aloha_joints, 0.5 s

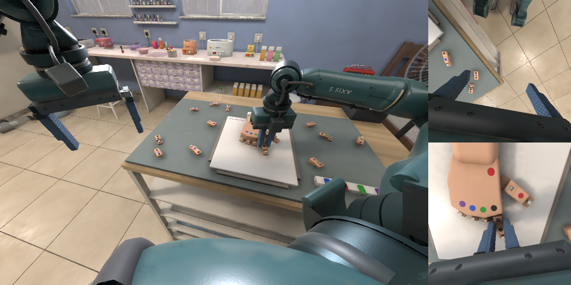R joints 111 80 -105 123 -84 92 67, 353 -342 49, 1 1 -100, -41 -91 -1, 16. L joints 113 23 -86 96 -68 100 -105, 413 54 185, 0 0 -100, 0 100 0, 110. Torso joints 265. Base. Head -26 42. Camera 104 -37 379, 66 -33 -67, -44 -90 0
[1.967, 0.407, -1.509, 1.671, -1.182, 1.744, -1.831, 1.00, 1.932, 1.405, -1.828, 2.152, -1.467, 1.613, 1.166, 0.15, 0.265, 0.000, 0.000, 0.000, -0.460, 0.741]

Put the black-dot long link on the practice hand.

[1.966, 0.398, -1.511, 1.655, -1.183, 1.747, -1.837, 1.00, 1.882, 1.391, -1.853, 2.115, -1.471, 1.570, 1.139, 0.00, 0.264, 0.000, 0.000, 0.000, -0.460, 0.741]
